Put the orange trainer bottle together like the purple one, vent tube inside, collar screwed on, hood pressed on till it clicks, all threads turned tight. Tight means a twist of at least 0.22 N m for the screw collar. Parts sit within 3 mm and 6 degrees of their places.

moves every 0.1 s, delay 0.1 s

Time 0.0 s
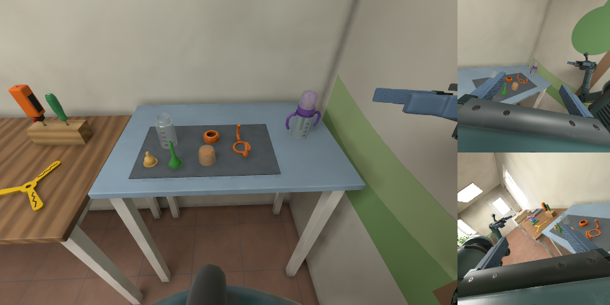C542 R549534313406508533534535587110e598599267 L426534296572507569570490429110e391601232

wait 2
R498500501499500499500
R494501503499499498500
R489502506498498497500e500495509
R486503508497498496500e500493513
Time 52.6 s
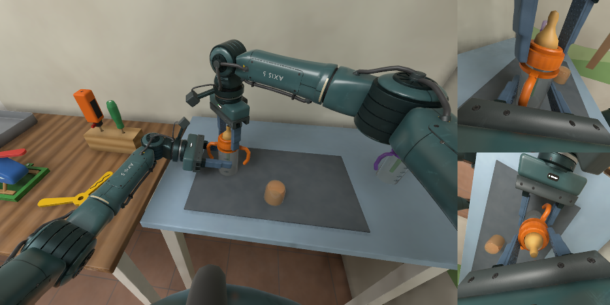C542 R498592362500600500457500590055e558540317 L500605362598521501501500400055e427591289

R500500500500551500500
R499500500500552500500
R499500501500552500500
R500500501500552500500
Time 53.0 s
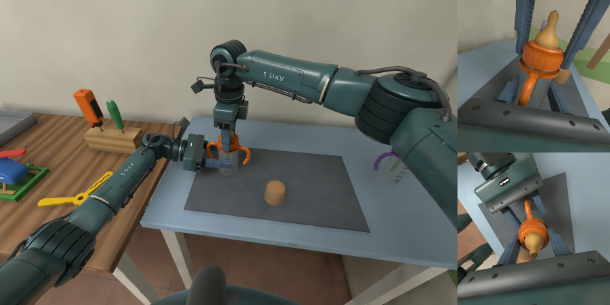C542 R498592362500600500532500595055e558540317 L500605362598521501501500400055e427591289

R500500501500552500500
R500500500501552500500e500496501
R500500501501552500500
R500500501500551500500
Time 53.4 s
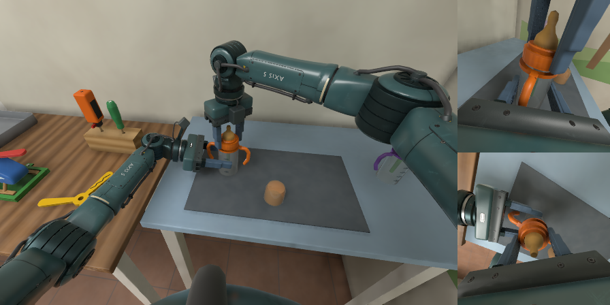C542 R498592361500600500589500546055e558540317 L500605362598521501501500400055e427591289

R500500501500551500500
R500500501500552500500
R500500501500552500500
R500500501500552499500
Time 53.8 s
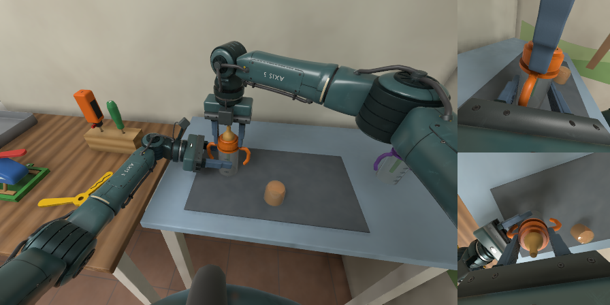C542 R498593362500600500596500471055e558539317 L500605362598521501502500400055e427591289

R500500501500552499500
R501500501500552500500
R501500501500552500500
R501500501500552500500
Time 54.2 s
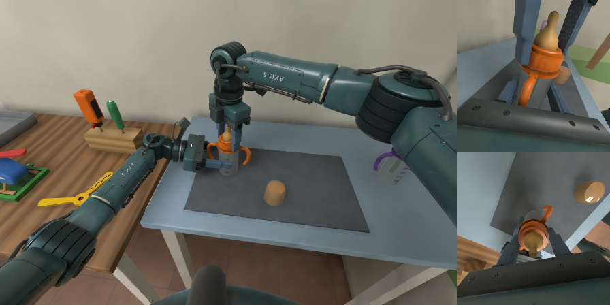C542 R498593362499600500550500413055e558539317 L500605362598521501501499400055e427591289

R499500501500550500500
R500500501500533500505
R500500501501514500492
hold
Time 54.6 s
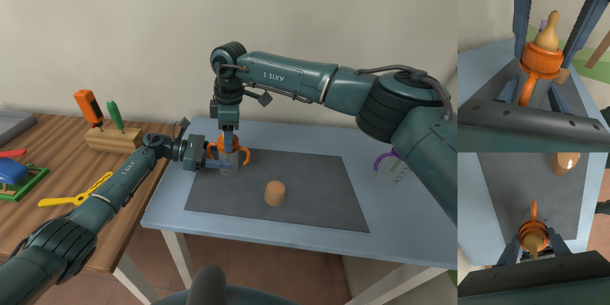C542 R498593361500600500497500400056e558539317 L500605362598521500500499400057e427590289

L500500500500499500504
R500500501500501500504
hold
hold
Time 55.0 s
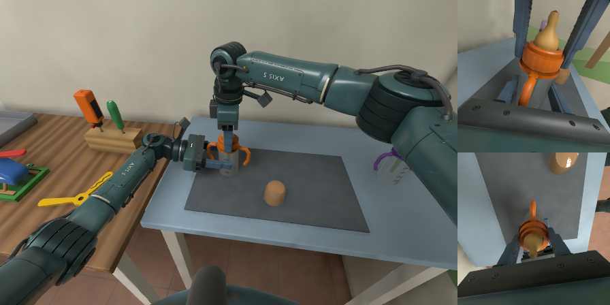C542 R498593361500600500496500400055e558539317 L500605362598521500500499400057e427591289

R500500501500514500500
R500500501500526500500
R500500501501520500500
R501500501501510500500
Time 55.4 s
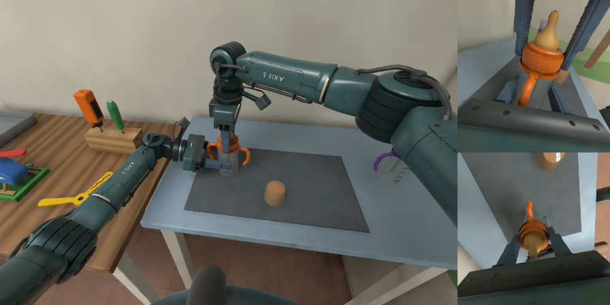C542 R498593361500600500476500403056e558539317 L500605362598520499499499400057e427590289

hold
hold
R500500502500504500517
R500498501
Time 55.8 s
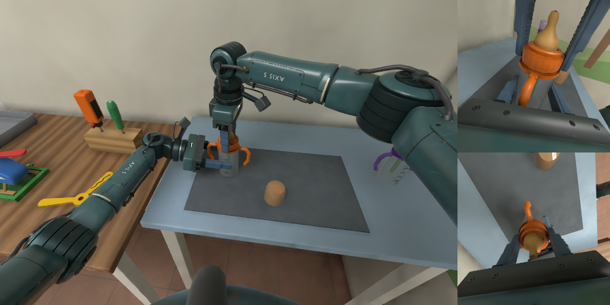C542 R498593361500600500473500404055e558539317 L500605362598521499499499400057e427590290

R502488499501500502500
R505478495501495504500
R516475488501494506500
R527478481501494507500
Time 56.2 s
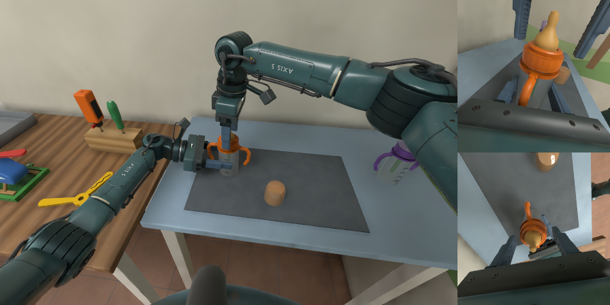C542 R500586360496600501476500403073e561537316 L500605362598521501501500400057e427591289

R535485476501494508500
R538494473500494508500
R539503473500494508500
R539508473501494509500
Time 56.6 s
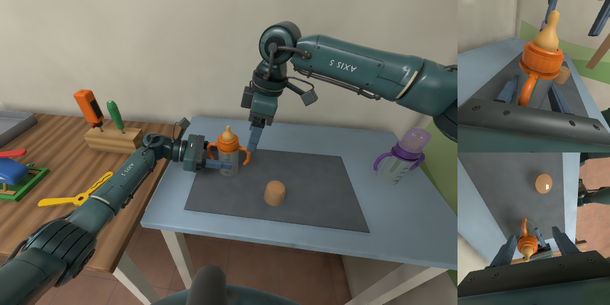C542 R514581349484599502485499401073e584537311 L500605362598521501501500400057e427591289

R535519476501494509500
R529529479501494509500
R522538484500494508500
R516541488500494507500
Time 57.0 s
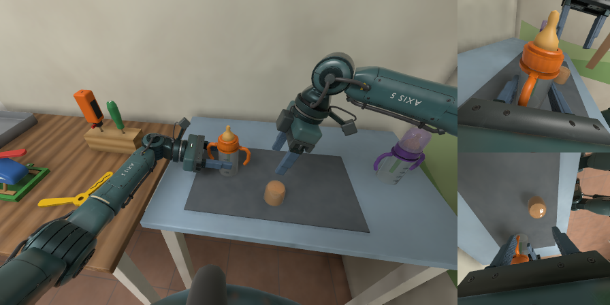C542 R528591339470595502494500400073e605544298 L500605362598521501501500400057e427591289

R511535492501496506500
R507524494501497504500
R504512497500498502500
hold
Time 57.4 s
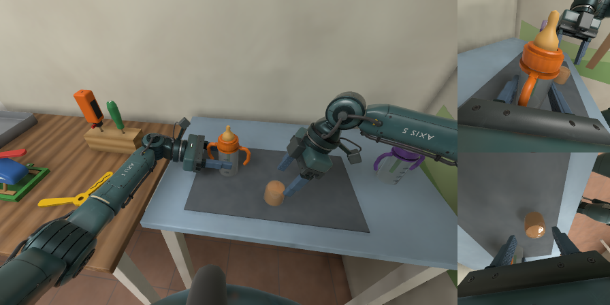C542 R532604336463593500500500400073e612551290 L500605362598521501501500400057e427591289

hold
R500500500
R499502500
R497509500e498501502
R494516500e496503504
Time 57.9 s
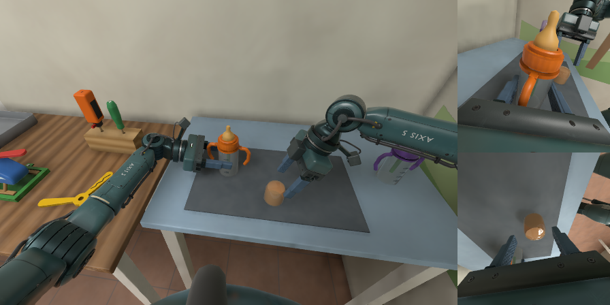C542 R532605336463593500500500400073e612552290 L500605362598521501501500400057e427591289

R492520500e494507505
R491522499e495508504
R492521499
R493517499
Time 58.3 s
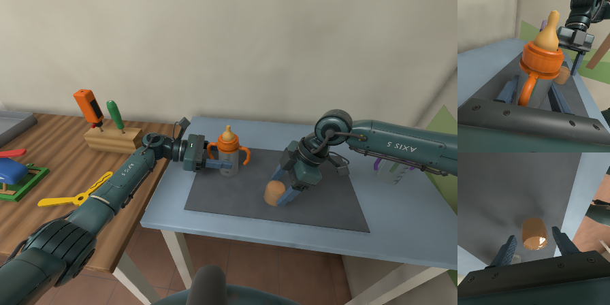C542 R529614335463593500500500400073e610554292 L500605362598521501501500400057e427591289

R496509500
R499503500
hold
hold
hold
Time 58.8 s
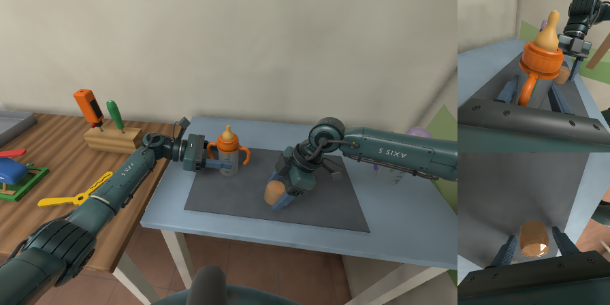C542 R528617335463593500500500400073e609556293 L500605362598521501501500400057e427591289

R500500500500501500473
hold
R500500500500501500500
R500497500
R500487500
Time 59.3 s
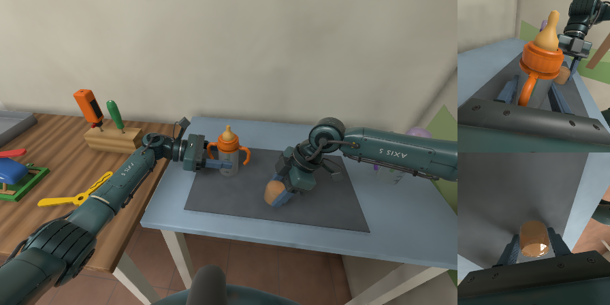C542 R527617335463593500499500400053e609556292 L500605362598521501501500400057e427591289

R498474501
R496462503500501500500
R494453505500503500490
R494449506500504500500
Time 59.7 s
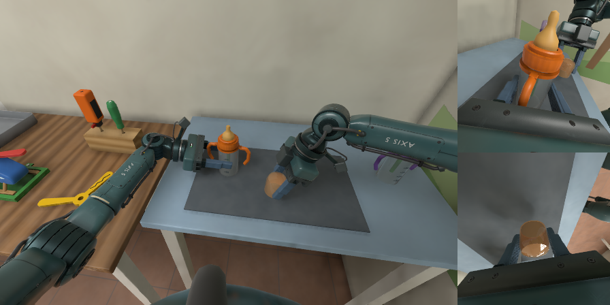C542 R527607336463593501498500400053e609552293 L500605362598521501501500400057e427591289

R493449505499505500500
R493449505499505500500
R493450506500504500500
R491451508500504500500e488475510
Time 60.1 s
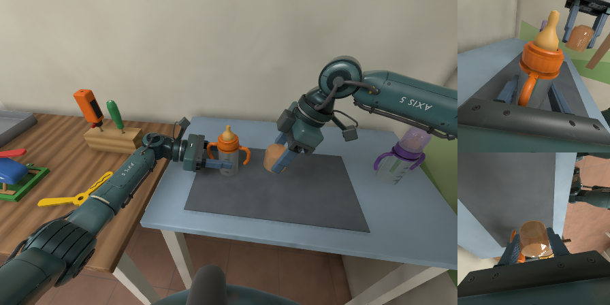C542 R524585338463593503491500400052e607544296 L500605362598521501501500400057e427591289

R487454511500505500500e483476513
R477464518500505499500
R468477526500505500500
R462490531500506500500
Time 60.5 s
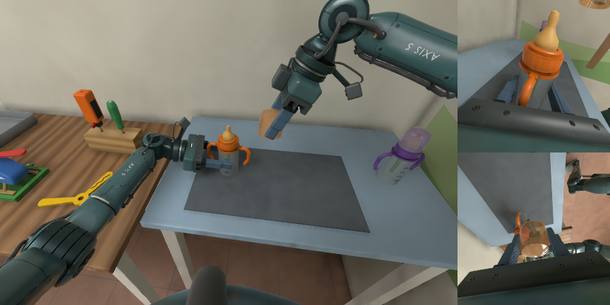C542 R518566344464593505484500401052e599535303 L500605362598521501501500400057e427591289

R462500532500505500500
R465511530500505500500
R470520526501505500500
R480523517
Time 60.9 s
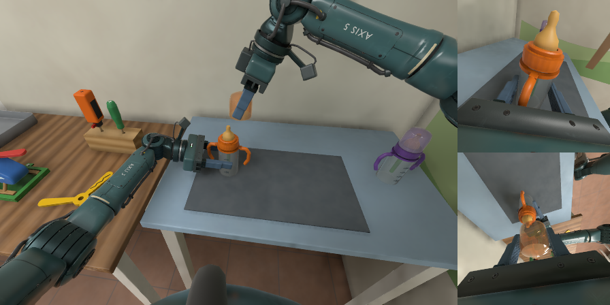C542 R502565357465593507476499403052e581532312 L500605362598521501501500400057e427591289

R491522508
R499514503
R500505501500500500500
hold
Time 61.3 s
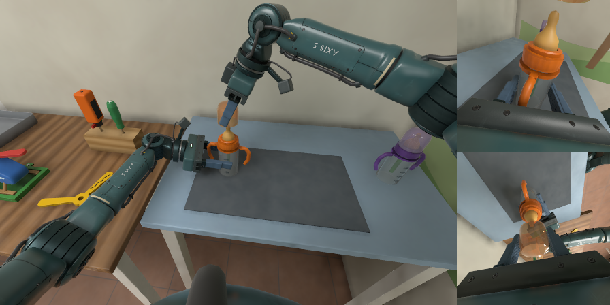C542 R497573362465593509474500403052e575536314 L500605362598521501501500400057e427591289

hold
R500508500499500497500
R499516500498500494500
R497522500498500492500
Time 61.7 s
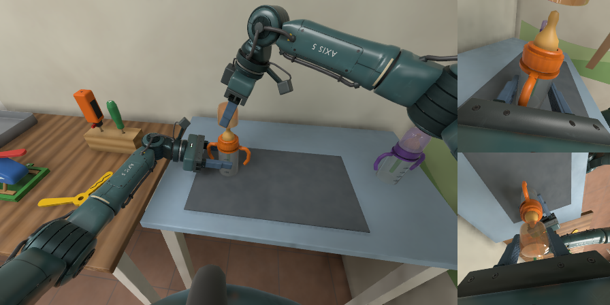C542 R497574362467594508474499403052e575536314 L500605362598521501501500400057e427591289

R498522500498500491500
R499519500499500494500
R500513500500500497500
R503508499
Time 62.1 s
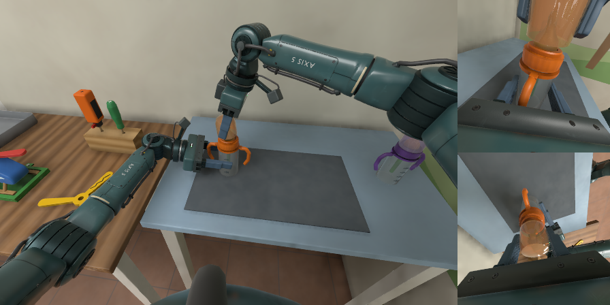C542 R496583362477597506474500403052e569537315 L500605362598521501501500400057e427591289

R504504499500500501500
R504502499501500506500
R502502500502500509500
R501503500502500508500
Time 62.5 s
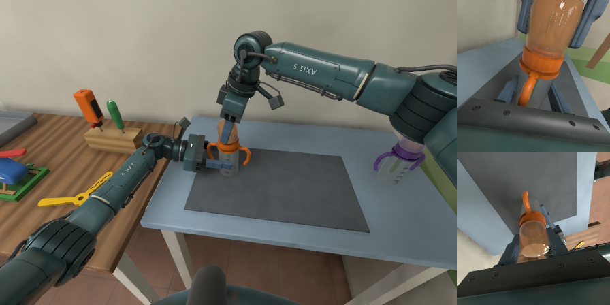C542 R497585362474596506474500403052e572539315 L500605362598521501501500400057e427591289

R499503501502500506500
R499502501501500504500
hold
R500502500
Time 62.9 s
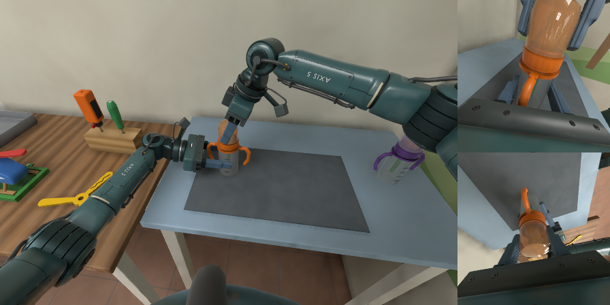C542 R497586362465593509474500403052e577542314 L500605362598521501501499400056e427591289

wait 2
R499505500
R499508500
R499511501
R498514501
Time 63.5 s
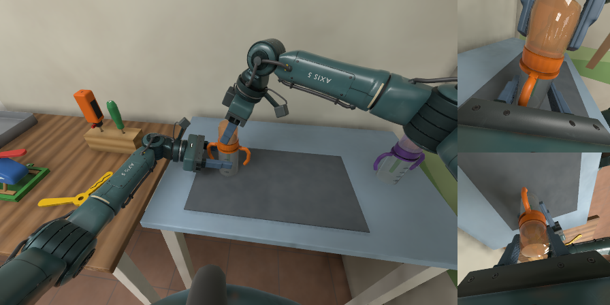C542 R497586362465593509474500403052e577542314 L500605362598521501501500400056e427591289

R498515501
hold
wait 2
R499510501
R500506500
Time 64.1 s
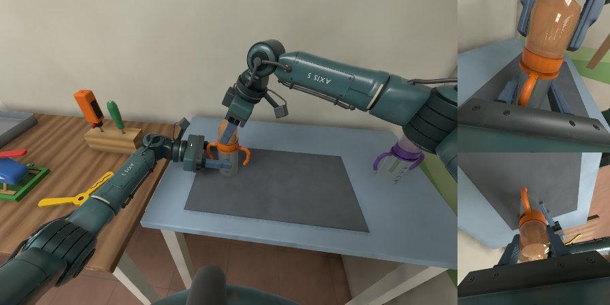C542 R496586362464593509474500403052e577543314 L500605363598521501501500400056e427591289

R501502500
R501500500
R500499500
hold
hold
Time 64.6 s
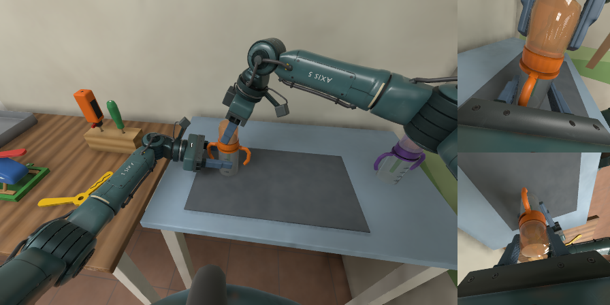C542 R497586362465593509474499403052e577542313 L500605362598521501501500400055e427591289

hold
R500495500
R500492500
R500493500
hold
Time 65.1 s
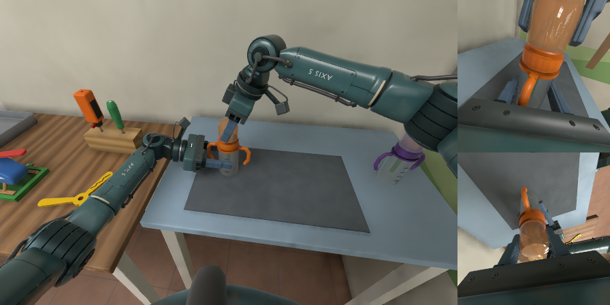C542 R497584362465593509474499403052e577541313 L500605362598521501501500400055e427591289

hold
hold
R499500500499500496500
R497501500498500491500
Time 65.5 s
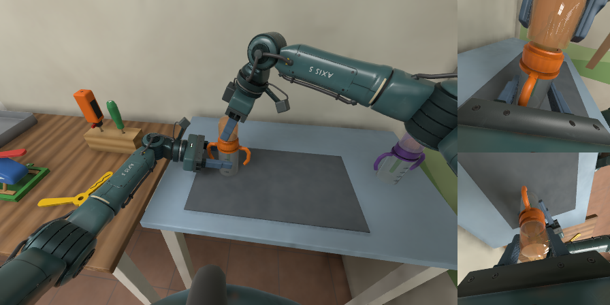C542 R497583362465593509474499403052e577541313 L500605362598521501501500400056e427591289

R496502500498500490500
R498504500498500492500
R503503500
R505502499
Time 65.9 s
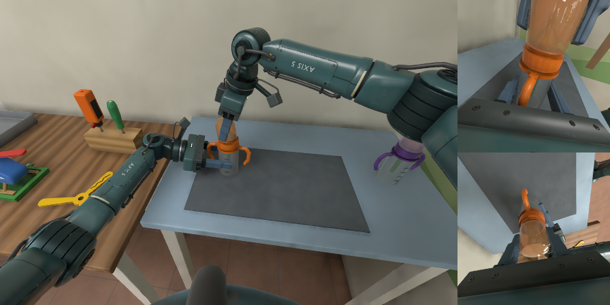C542 R496584362477597506474500403052e570538315 L500605362598521501501500400055e427591289

R504503499501500505500
R502504500502500509500
R501503500502500509500
R499502500502500506500
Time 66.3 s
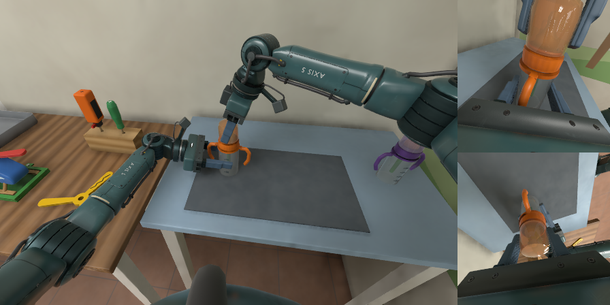C542 R497585362469595508474499403052e574540314 L500605362598521501501500400056e427591289

R498501500501500503500
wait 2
R500500500
R500501500
R499505500
R499509500
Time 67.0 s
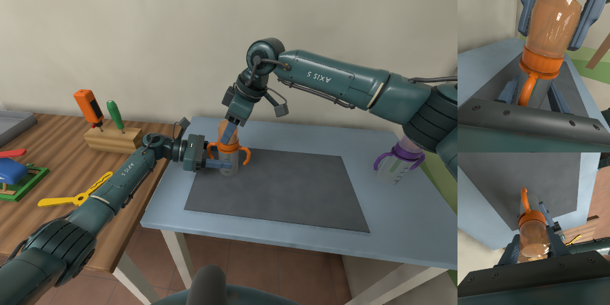C542 R497586362465593509474499403052e577542313 L500605362598521501501500400056e427591289

R498513500
R498516501
R498517501
hold
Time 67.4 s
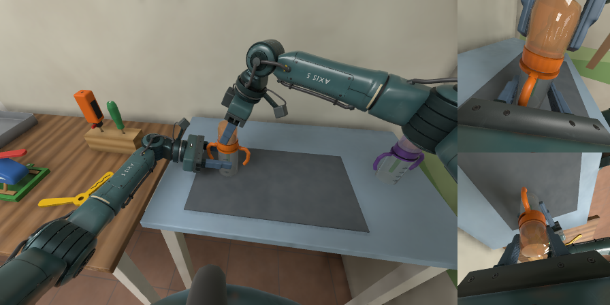C542 R496586362464593509474500403052e576543314 L499605363598520501502500400056e427591289

R498518501
R498517501
R499511501
R500505500
R501502500 L501500500
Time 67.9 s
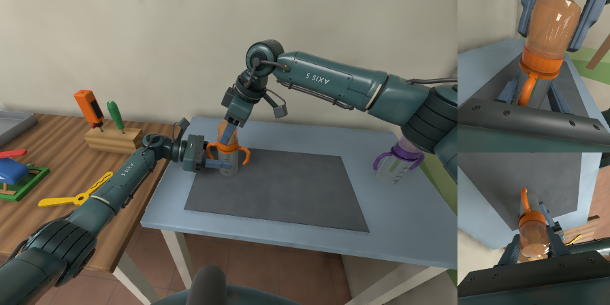C542 R496586362465593509474500403052e576543314 L500605363598520501502499400056e427591289

R501499500
R501498500
hold
hold
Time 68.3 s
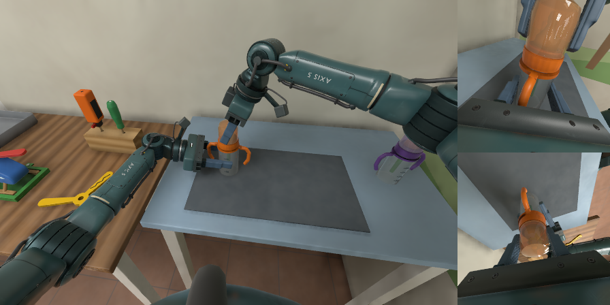C542 R497586362465593509474500403052e577542313 L500605362598520501501499400055e427591289

hold
R500499500500501500526 L499501500501500500524
R501497500 L497500500
R504490499499500500500 L489498500
R507483497499499500500 L480495500499500500500
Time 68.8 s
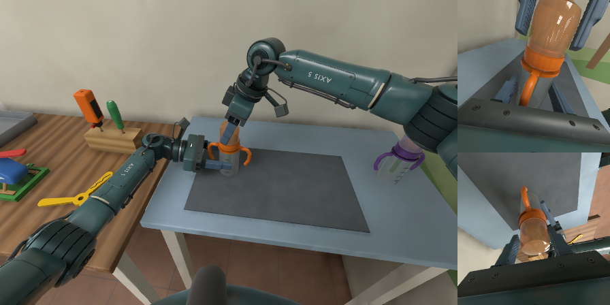C542 R497585362465593510473500404064e577542313 L499605362598520501501500400067e427591289

R511477496 L473494499
R514475494 L469493499
R518474491 L469491499
R521474487 L469487500
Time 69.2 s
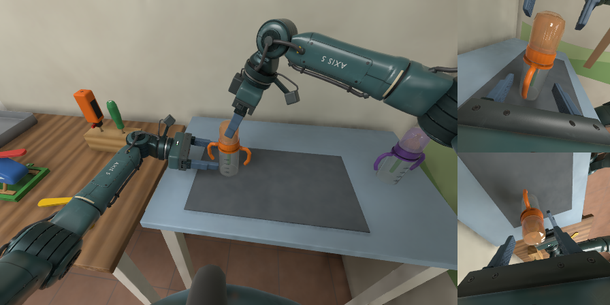C542 R501576360465593509474499403078e581538312 L489602362598521501501499400080e420590287

R526476483 L469482500
R528478481 L469477500
R524483484 L476478500
R516489489 L483482500
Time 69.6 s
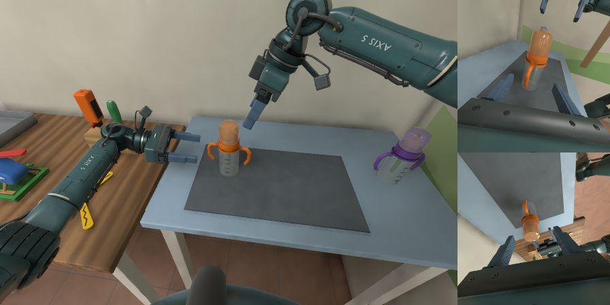C542 R512566353465593509474499404078e591534307 L475595362598520501501499400080e412587287

R508495495500500500500 L492490500
L497497500
R500500500
hold
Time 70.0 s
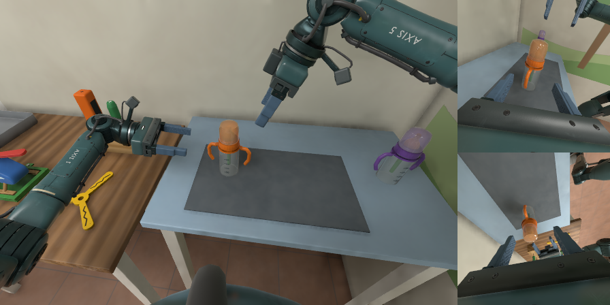C542 R517563350465593509474500404078e595533305 L471590362598520501501499400080e409586287

hold
hold
hold
hold
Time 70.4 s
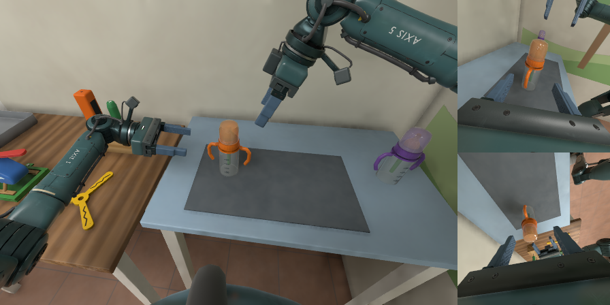C542 R516563350465593509474500404078e595533305 L471590362598520501501499400080e409586287

hold
hold
hold
hold
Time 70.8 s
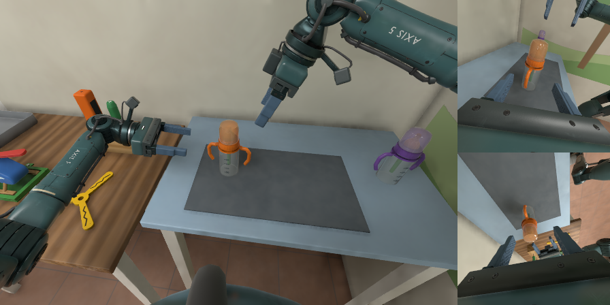C542 R516563350465593509474500404078e595533305 L471590362598520501501499400080e409586287

done
